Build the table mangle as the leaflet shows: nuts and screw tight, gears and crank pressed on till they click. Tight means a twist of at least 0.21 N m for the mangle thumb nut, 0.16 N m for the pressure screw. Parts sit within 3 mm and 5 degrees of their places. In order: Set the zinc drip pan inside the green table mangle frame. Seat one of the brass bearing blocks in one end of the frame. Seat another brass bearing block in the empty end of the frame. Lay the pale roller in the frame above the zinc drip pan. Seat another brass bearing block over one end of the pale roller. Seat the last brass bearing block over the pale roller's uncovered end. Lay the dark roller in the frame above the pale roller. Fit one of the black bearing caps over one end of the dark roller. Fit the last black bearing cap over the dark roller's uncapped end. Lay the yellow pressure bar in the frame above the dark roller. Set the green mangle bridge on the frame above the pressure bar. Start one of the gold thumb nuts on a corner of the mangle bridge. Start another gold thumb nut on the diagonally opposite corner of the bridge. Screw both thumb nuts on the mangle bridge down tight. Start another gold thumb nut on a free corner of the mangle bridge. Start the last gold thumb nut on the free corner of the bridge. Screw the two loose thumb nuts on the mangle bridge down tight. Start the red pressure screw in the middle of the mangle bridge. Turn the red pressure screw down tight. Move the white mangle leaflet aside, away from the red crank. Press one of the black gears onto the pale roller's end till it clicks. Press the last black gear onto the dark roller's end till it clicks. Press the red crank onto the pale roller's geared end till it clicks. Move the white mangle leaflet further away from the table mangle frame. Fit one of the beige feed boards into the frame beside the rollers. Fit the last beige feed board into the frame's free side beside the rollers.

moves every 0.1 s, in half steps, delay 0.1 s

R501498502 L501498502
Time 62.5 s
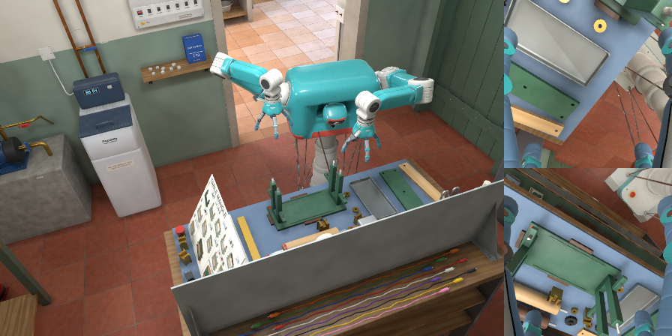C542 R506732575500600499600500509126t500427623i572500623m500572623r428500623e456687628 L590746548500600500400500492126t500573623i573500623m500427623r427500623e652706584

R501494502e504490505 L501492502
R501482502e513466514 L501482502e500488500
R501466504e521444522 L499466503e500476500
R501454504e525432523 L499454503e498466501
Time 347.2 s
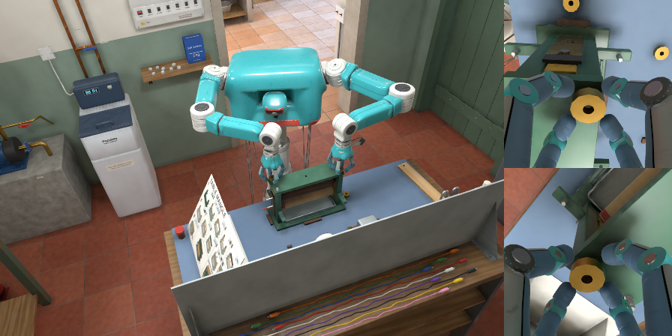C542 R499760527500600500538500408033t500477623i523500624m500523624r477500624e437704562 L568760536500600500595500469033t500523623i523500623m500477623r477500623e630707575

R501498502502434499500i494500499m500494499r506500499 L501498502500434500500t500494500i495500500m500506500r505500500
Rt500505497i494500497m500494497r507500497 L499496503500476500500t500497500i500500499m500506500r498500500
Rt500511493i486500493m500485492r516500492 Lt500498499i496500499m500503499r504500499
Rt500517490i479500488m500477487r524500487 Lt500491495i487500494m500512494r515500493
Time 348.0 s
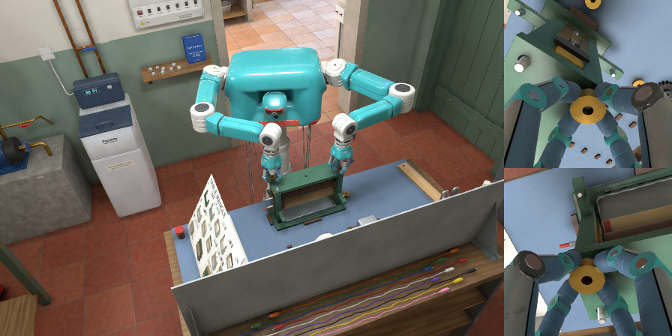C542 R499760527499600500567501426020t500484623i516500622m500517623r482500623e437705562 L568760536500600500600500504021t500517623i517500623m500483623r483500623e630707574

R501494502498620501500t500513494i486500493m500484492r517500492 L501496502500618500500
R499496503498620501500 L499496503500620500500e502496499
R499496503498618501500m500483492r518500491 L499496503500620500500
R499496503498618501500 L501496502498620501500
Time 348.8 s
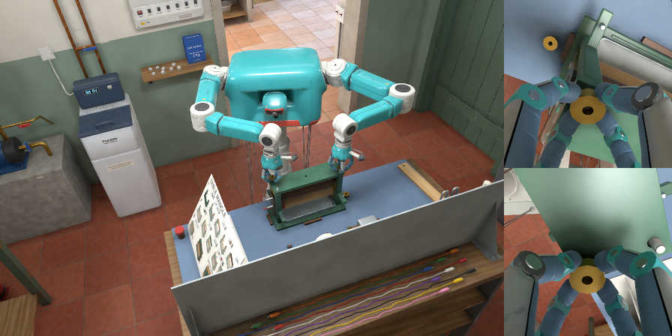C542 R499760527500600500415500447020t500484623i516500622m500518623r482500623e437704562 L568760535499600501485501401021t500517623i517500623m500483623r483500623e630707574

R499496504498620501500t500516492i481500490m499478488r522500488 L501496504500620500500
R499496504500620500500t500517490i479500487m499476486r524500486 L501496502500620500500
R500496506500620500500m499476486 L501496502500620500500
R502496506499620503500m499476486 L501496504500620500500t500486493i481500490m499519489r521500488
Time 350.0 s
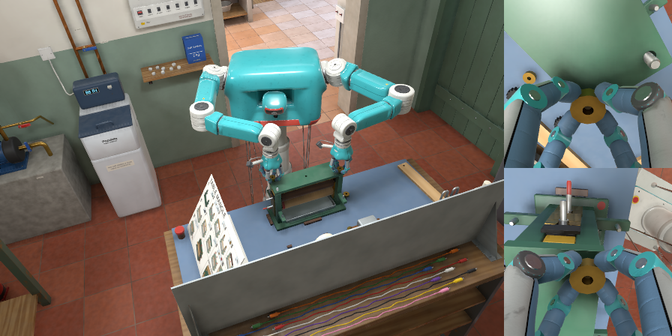C542 R498760527500600500551500586020t500484623i516500622m500517623r482500623e437703562 L568760536500600500468500595021t500517623i517500623m500483623r483500623e630708574

R503496503498620501500t500512494i485500492m499483491r517500491 L501496502500620500500t500491496i488501495m499512494r513501494
R503496501498618501500t500504498i495500498m500495498r505500498 L501496502500620500500t500498499i496500499m500504499r504500499
R503496501500596500500t500499500i501500500m500501500r499500500 L501496502500598500500t500501500i501500500m500499500r499500500
R503496501500512500500t500498500i502500500m500502500r498500500 L501498502500512500500t500502500i502500500m500498500r498500500e499492498
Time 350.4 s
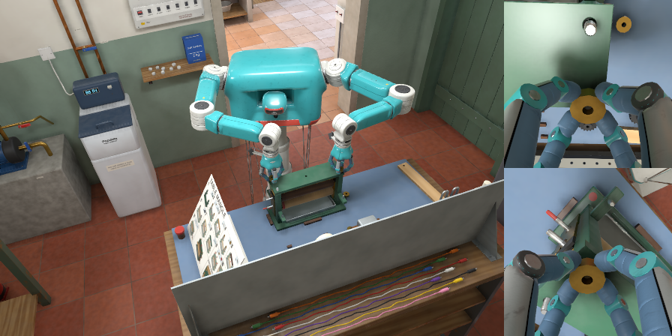C542 R498760527500600500599500515021t500483623i516500622m500518623r482500623e437702562 L568760536500600500553500585022t500517623i517500623m500482623r483500624e630708575

R503496501500428500500t500497500i503500500m500503500r497500500e501496502 L501498502500426500500t500503499i503500499m500497499r497500499
R501496502502388499500t500496500i504500500m500504500r496500500 L501496502500388500500t500504499i504500499m500496499r495500499
R501496502502380499500t500495499i506500500m500505500r495500500 L501496502500382500500t500505500i505500500m500495500r495500500
R501496502502380499500m500503500r497500500 L501496502500380500500i504500500r496500500
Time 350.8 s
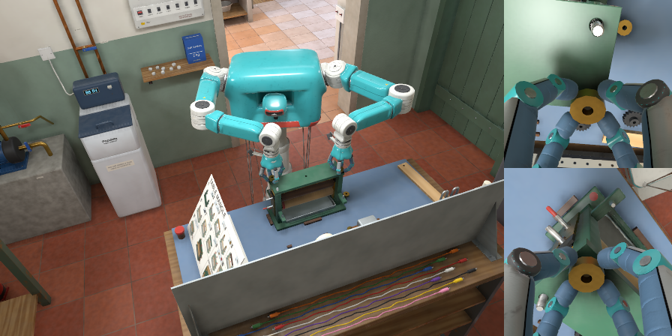C542 R499760527500600500590500544028t500479624i520500623m500521623r478500623e437702562 L568760536500600500526500597028t500521623i521500623m500479623r479500623e630708574

R499498503500382500500i503500500m500502500r499500500 L499498503500380500500
R499498503500382500500t500499500 L499498503500380500500i501500500m500499500r499500500
R499498503502380499500t500501500 L501498502500380500500
R501498502502380499500t500501500 L501498502498380501500
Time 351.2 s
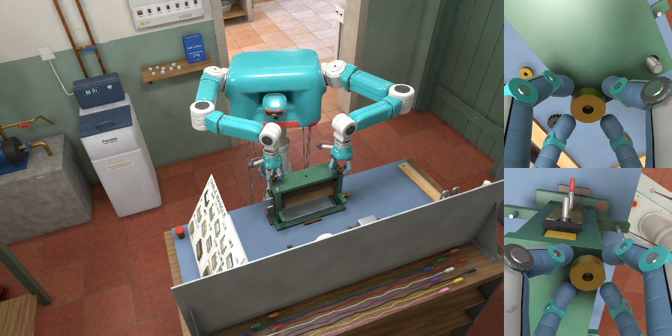C542 R499760527500600500524500597035t500475623i524500623m500524623r476500623e437703562 L568760536500600500442500581035t500524623i524500623m500476623r476500623e630708574

R501498502501380497500 L499498503498382501500e500494500
R501496502501380497500 L499496503500382500500
R499496503500380500500 L501496502500380500500
R499498503500380500500 L501500502500380500500
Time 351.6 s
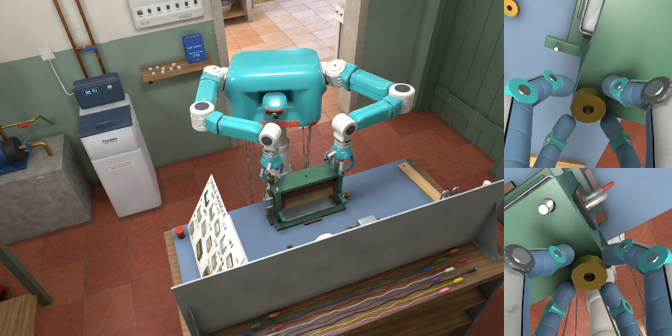C542 R499760527501600500439500579034t500476623i524500623m500524623r476500623e437703562 L568760535500600500400500506035t500524623i524500623m500476623r476500623e630707574

R501498502502382499500 L501498502500380500500
R501498502502382499500 L499496503500380500500
R501496502502380499500 L499496503500380500500
R501496502502380499500 L501498504498382501500
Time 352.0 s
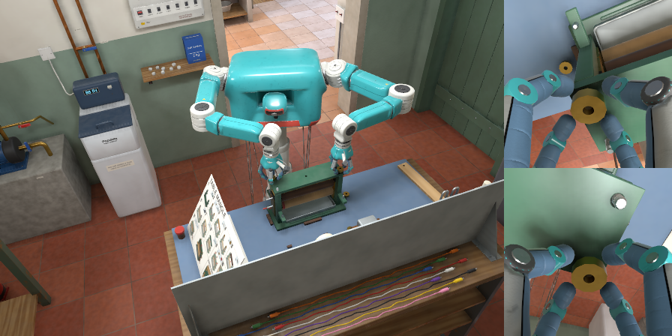C542 R499760527500600500400500504034t500476623i524500623m500524623r476500623e437704562 L568760535500600501432501426035t500524623i524500623m500476623r476500623e630708574

R501498502501380497500 L501498504498382501500e503496501
R499498503501380497500 L501496502500380500500
R499496503500382500500 L498496501500380500500
R501496502500382500500 L499498503500380500500
